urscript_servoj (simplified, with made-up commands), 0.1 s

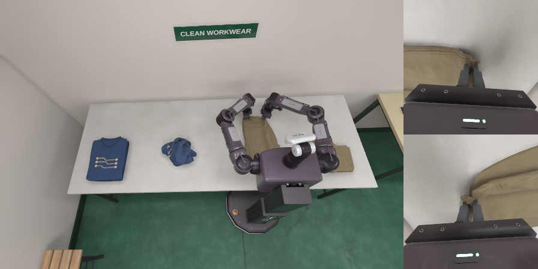R joints 94 6 -116 60 -65 18 57, 585 -29 59, 0 8 -100, -100 -1 0, 8. L joints 95 20 -117 69 -62 17 52, 585 112 59, 0 -12 -99, 100 0 0, 8. Torso joints 722. Base. Camera -283 409 1554, 44 4 -90, -1 -100 -4
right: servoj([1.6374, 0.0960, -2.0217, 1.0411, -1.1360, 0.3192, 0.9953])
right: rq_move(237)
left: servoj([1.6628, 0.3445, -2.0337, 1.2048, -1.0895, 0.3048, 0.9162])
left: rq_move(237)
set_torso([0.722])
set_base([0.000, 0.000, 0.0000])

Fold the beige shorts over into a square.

right: servoj([1.6386, 0.0971, -2.0208, 1.0458, -1.1385, 0.3160, 0.9986])
right: rq_move(240)
left: servoj([1.6648, 0.3451, -2.0342, 1.2080, -1.0927, 0.3043, 0.9159])
left: rq_move(246)
